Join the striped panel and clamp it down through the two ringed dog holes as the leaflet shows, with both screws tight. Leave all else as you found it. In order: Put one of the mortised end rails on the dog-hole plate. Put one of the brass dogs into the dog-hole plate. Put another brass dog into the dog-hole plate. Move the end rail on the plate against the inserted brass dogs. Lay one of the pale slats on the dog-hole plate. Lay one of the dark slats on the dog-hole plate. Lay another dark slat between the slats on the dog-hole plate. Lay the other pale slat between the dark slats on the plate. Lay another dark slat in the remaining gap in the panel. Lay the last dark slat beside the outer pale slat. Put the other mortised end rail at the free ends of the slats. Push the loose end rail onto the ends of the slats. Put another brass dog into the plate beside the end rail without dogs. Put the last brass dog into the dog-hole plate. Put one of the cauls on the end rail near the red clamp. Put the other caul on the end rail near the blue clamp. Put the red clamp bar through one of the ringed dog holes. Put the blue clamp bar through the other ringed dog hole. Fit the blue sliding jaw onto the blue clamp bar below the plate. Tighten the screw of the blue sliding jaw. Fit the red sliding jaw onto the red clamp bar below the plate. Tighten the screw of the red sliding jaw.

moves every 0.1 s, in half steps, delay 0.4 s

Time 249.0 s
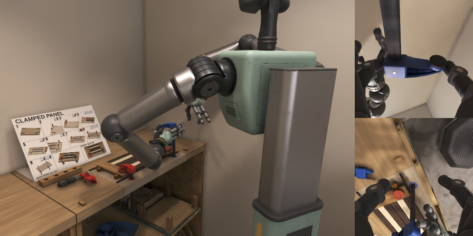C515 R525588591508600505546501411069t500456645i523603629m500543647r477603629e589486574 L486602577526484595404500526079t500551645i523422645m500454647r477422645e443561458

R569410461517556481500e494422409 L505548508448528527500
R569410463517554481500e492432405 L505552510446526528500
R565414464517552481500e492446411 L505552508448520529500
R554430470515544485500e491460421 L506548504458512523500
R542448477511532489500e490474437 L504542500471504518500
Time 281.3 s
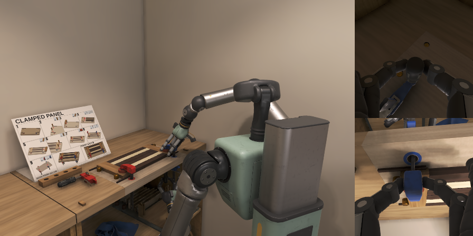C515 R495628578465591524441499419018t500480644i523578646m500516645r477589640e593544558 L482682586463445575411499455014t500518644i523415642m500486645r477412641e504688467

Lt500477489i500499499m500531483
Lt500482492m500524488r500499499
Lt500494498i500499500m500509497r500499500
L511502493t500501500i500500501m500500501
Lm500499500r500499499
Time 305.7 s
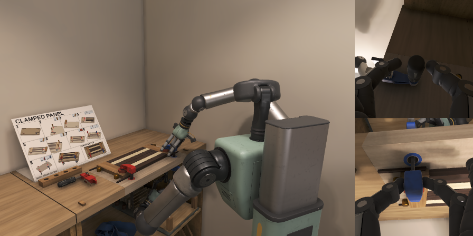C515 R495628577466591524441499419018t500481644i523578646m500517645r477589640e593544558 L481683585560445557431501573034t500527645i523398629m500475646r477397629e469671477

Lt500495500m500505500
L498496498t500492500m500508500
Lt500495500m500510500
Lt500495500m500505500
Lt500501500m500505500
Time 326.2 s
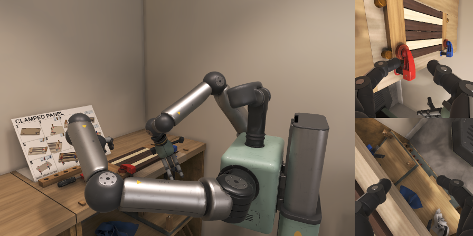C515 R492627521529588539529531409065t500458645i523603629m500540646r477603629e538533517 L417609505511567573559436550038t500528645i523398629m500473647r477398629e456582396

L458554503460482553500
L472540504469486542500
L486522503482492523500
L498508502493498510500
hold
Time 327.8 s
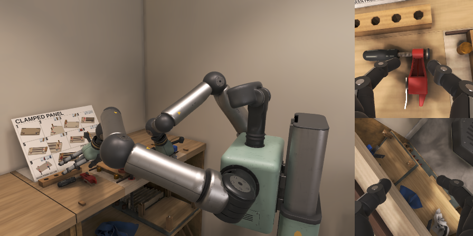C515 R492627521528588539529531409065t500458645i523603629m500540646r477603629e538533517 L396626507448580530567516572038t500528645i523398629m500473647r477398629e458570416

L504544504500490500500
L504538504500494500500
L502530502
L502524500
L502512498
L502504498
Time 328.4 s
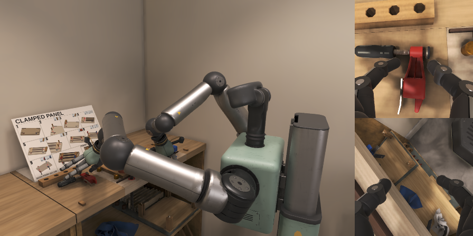C515 R492627521528588539529531409065t500458645i523603629m500540646r477603629e538533517 L396634507446580527562516577038t500528645i523398629m500473647r477398629e457574419

hold
hold
Lt500497501m500504500
Lt500494501m500507500
Lt500491500m500510500
Lt500494500m500502500
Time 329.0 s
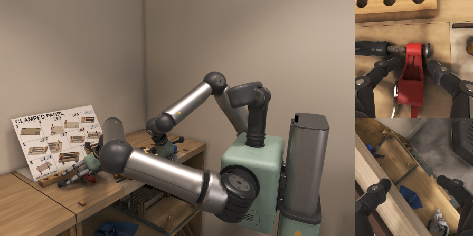C515 R492627521528588539529531409065t500458645i523603629m500540646r477603629e538533517 L396637508446580527562516577037t500528645i523398629m500473647r477398629e456576418

Lt500492497i500502502m500511496r500502502
Lt500486494i500505505m500523490r500504504
Lt500478490i500506505m500535482r500506505
Lt500477490i500506505m500535481r500506505
L504484500t500477490i500506505m500535481r500506505
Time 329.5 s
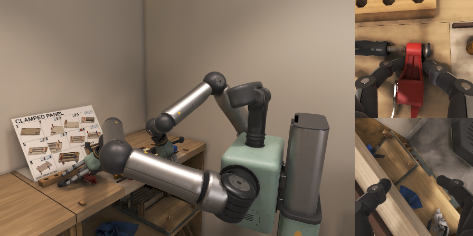C515 R492627521528588539529531409065t500458645i523603629m500540646r477603629e538533517 L397637508446580527562516577024t500522645i523398629m500480647r477398629e456576418

L504458500i500506505r500506505
L517432493506502494500i500507505r500507505
L542424479517506485500e508474446
L563432462528508476500
L581446453536512468500i500503502r500504502
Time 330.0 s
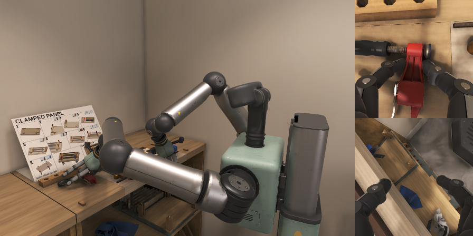C515 R491627521529588539529531409065t500458645i523603629m500540646r477603629e538533517 L396634507446580526562516577018t500519644i523406637m500483645r477405636e457574419

L590456448542514465500r500504503
L594458448545514463500r500505503
L596458448545516461500
L596460450543516461500r500499499
L598464450543516461500r500500499e545562391
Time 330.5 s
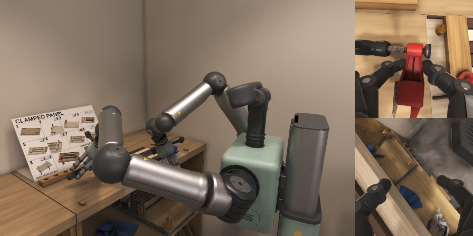C515 R492627521528588539529531409065t500458645i523603629m500540646r477603629e538533517 L412619499465580549567485572018t500519644i523412641m500483646r477413641e458572399

L599470455541516459500r500501500e553558401
L605486463535516456500i500499499r500503502e554554415
L608508475525514454500r500505502e548546437
L597538491519512455500i500501500m500536480r500504502
L576568505519506459500i500503501r500502501
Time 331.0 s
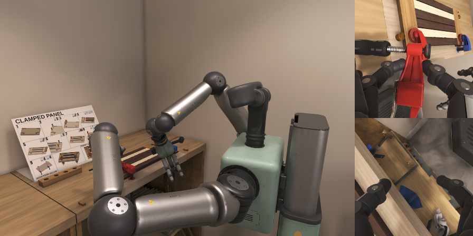C515 R492627521528588539529531409065t500458645i523603629m500540646r477603629e538533518 L441608485504556583558432544018t500518644i523413641m500483646r477416642e469591360

L551590515520498465500i500504502r500502501
L524602524520490473500i500505502
L508610529519486479500i500505502r500501500
L504610532519484481500
L504612532519484483500i500503502r500501500
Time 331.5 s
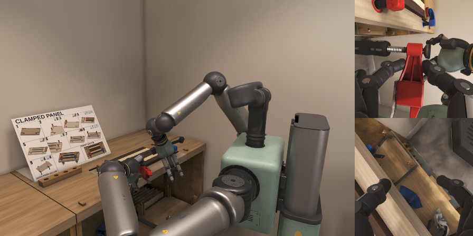C515 R492627521528588539529531409065t500458645i523603629m500540646r477603629e538533518 L463621483526531591529407524018t500518644i523416642m500483646r477421645e480604347

L504610530519484483500e478556533
L504610530517482483500
L504612532517482481500
L504610532519484481500
L502606530517484483500
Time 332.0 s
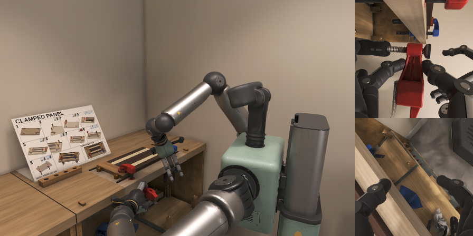C515 R492627521528588539529531409065t500458645i523603629m500540646r477603629e538533518 L464649491518512598511401510018t500518644i523421645m500483646r477423645e478614350

L502590526515484487500
L505570522513488489500
L505544516509492493500
hold
L502500502
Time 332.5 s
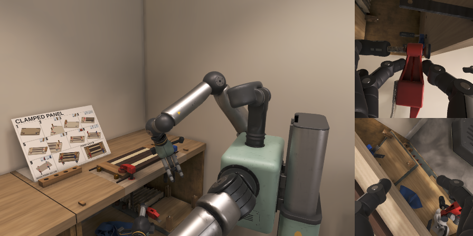C515 R492627521528588539529531409065t500458645i523603629m500540646r477603629e538533518 L464681499502492600493401493018t500518644i523422646m500483646r477423645e475641365

hold
hold
hold
hold
L500496500
L500494500
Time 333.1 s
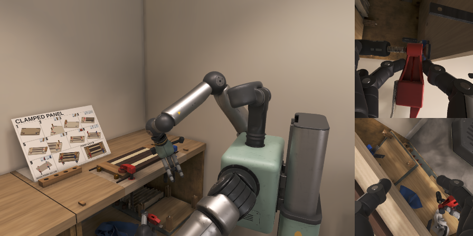C515 R492627521529588539529531409065t500458645i523603629m500540646r477603629e538533518 L464687501498489599490401489018t500518644i523422646m500483646r477423645e476647369

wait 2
L502498500
R500500500500502502500 L498500502
R489506487497512514500 L477508514e489506521
R474516474494524528500 L454518529500498500500e483514539
R460524463489536539500 L437526540498496502500
R453528453487544547500 L429524543498496504500
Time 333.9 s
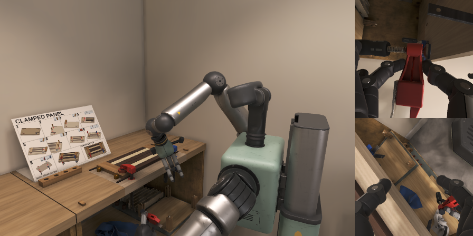C515 R492627521529588539529531409065t500458645i523603629m500540646r477603629e538533518 L464686501498489599490401489018t500518644i523422646m500483646r477423645e476647369

R449530448487548551500 L431514541
R447530446486550553500 L441502538
R449530446486550553500e480524527 L452494535500498500500
R453530449489546549500 L460490529
R463524457491536542500 L479492517
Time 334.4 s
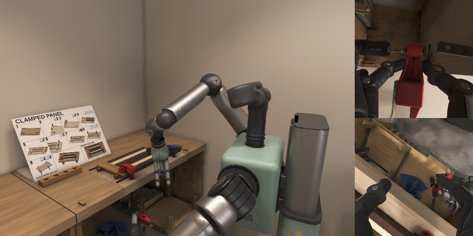C515 R481633511508596526490527404065t500458645i523603629m500540646r477603629e534538534 L448692510496490599492401489018t500518644i523422646m500483646r477423645e472652382

R472518468492528532500
R487508485495516518500
hold
hold
R502498500
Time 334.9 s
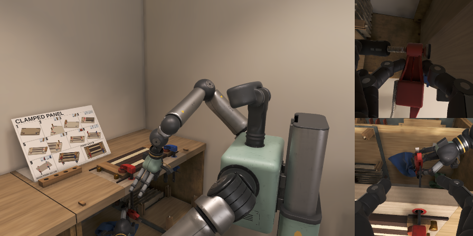C515 R467641498476595520444503417065t500458645i523603629m500540646r477603629e529544536 L437692517496489599492401489018t500518644i523422646m500483646r477423645e470653389

R500496502t500502500m500498500
R493478510502498504500t500505500m500495500 L502496498502504498500
R483458517504498506500t500509500m500491500 L502492496504508496500
R474446524505500508500t500511500m500489500 L504488498
R468444530505500508500t500512500m500488500 L504484500
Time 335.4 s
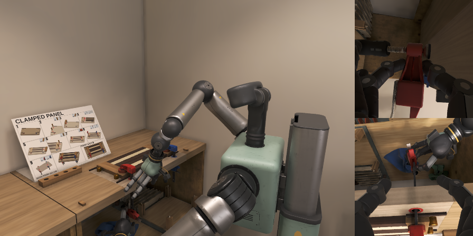C515 R465642497472594520441499420065t500458645i523603629m500540646r477603629e528544536 L438691517495490599492401489018t500518644i523422646m500483646r477423645e470653389

R464456532504500506500t500512500m500488500e512488495 L502482500
R460472531504500504500t500512500m500488500 L502482500
R462486528t500512500m500489500 L502486498
R466494526t500507498i500499501m500491497r500499501 L502488500
R472498524t500501500i500500499m500499500r500500499 L504492502496500502500
